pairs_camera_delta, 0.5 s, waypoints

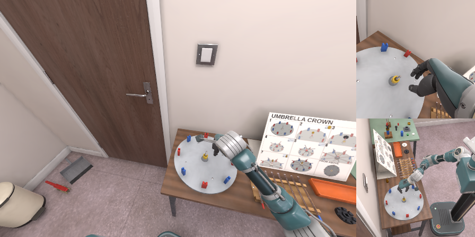R 188 160 597, 1 74 67, 29 -64 71, 23, tips 15 27 126, 26 66 128, 7 66 127, -10 40 63, -21 39 56. Base. Camera 638, 0 -74 -67

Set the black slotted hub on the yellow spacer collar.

position x=+178 y=+57 z=-64 rotation rx=-0.1 ry=+21.9 rz=+19.6 grip=+50 thumb thumb_x=+0 thumb_y=-24 thumb_z=-1 index index_x=-2 index_y=+26 index_z=-3 middle middle_x=-1 middle_y=+25 middle_z=-2 ring ring_x=+0 ring_y=+0 ring_z=+3 little little_x=+0 little_y=-1 little_z=+3 | base forward=+0 left=+0 turn_left=+0.0
